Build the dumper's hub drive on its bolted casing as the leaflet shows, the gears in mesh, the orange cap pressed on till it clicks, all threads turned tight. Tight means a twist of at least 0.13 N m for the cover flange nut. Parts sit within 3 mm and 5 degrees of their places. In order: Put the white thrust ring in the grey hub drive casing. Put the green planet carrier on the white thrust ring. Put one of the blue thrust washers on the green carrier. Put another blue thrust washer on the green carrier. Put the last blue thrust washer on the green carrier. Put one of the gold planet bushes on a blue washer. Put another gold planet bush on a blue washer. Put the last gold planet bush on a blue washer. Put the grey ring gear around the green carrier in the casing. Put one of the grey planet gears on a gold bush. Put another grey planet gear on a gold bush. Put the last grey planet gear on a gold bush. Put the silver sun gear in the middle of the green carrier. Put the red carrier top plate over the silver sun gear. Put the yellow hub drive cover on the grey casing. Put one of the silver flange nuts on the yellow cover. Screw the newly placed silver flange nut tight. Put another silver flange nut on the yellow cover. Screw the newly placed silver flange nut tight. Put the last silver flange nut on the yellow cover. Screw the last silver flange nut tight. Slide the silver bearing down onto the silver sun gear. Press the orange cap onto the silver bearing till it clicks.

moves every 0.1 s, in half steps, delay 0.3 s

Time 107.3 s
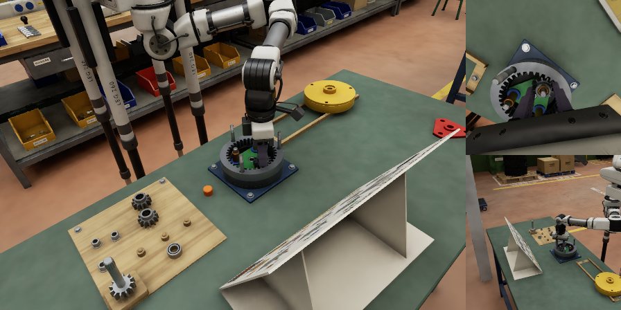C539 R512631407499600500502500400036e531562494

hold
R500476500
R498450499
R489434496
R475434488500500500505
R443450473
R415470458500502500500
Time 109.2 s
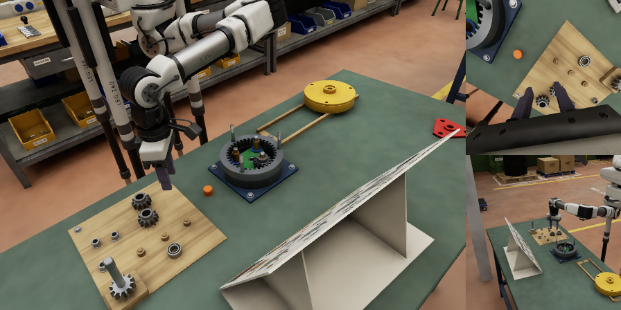C539 R455622380500600500501500400041e518553447

R478526491
hold
hold
hold
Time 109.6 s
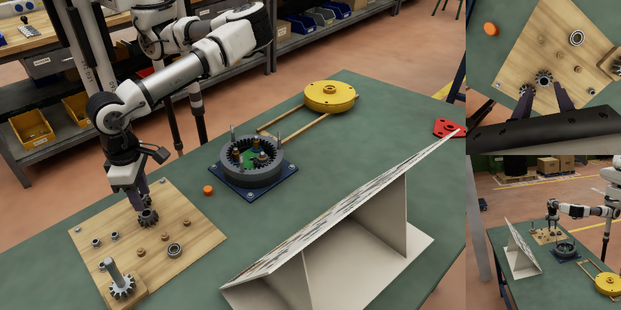C539 R441629373500600500500500400041e508556432

hold
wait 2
R501516498
R503532499499500502500
R502542501
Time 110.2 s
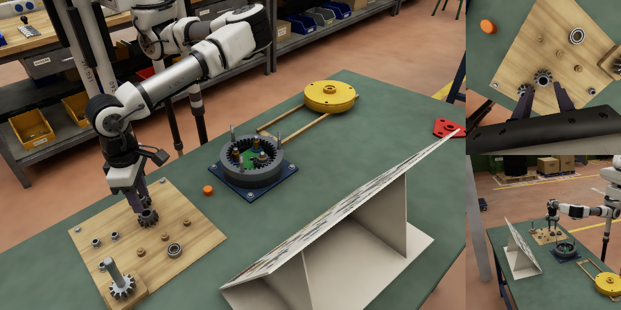C539 R441630373500600500500500400041e508557431

R502542501
R500534500
R500524500
R499514502
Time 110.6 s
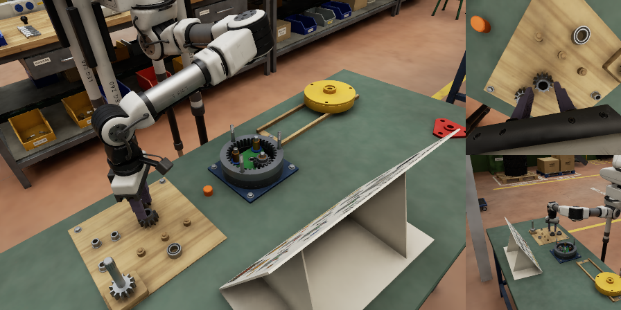C539 R441636373499600500500500400041e509560431

hold
hold
R501498498502500501475
hold
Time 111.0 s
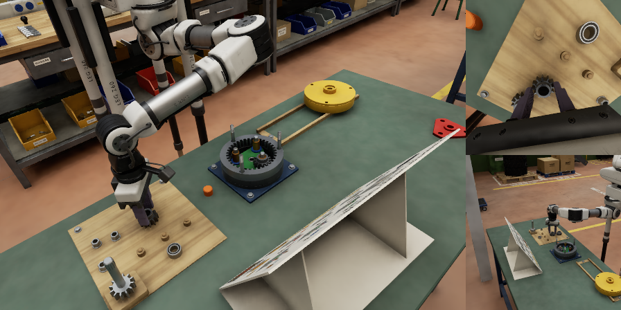C539 R441641373499600500500500400041e509563430

hold
hold
hold
hold
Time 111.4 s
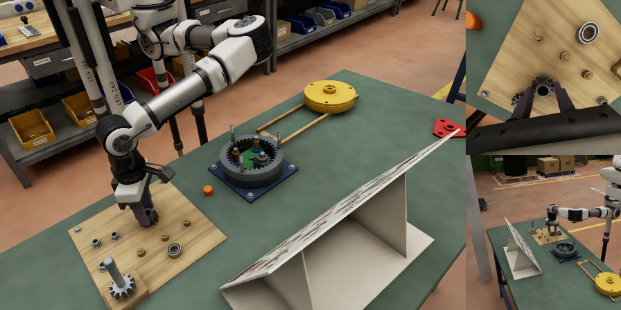C539 R441641373499600500500500400040e508563430

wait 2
R503476503
R511452510498498499500
R536438526
R561440545500498500500
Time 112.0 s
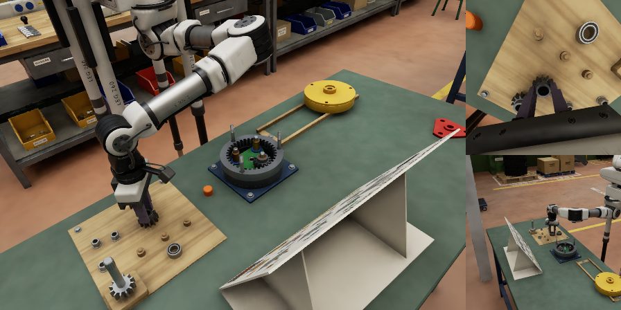C539 R442639373499600501500501400028e509562430

R578450557
R585460563502498501500
R586468566
R588472566501498498500
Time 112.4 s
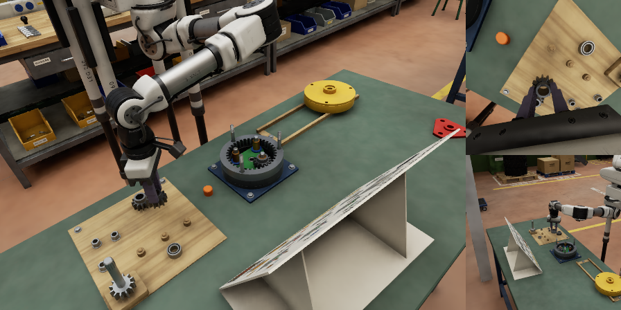C539 R450628380499600499501499400028e514556439

R588476566501498498500
R588476566
R588474566500498500500
R588474566500496500500
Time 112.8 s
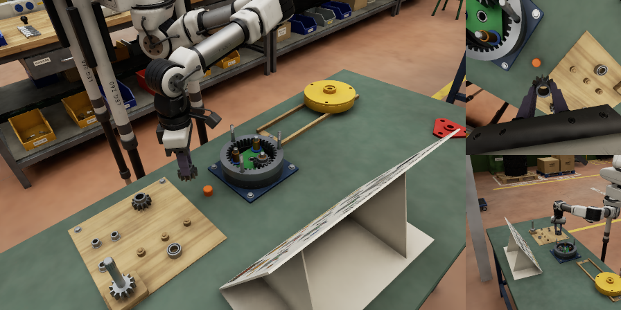C539 R468622394500600499502499400028e524552460

R588476566
R588480566503498499500
R590486567
R584492565
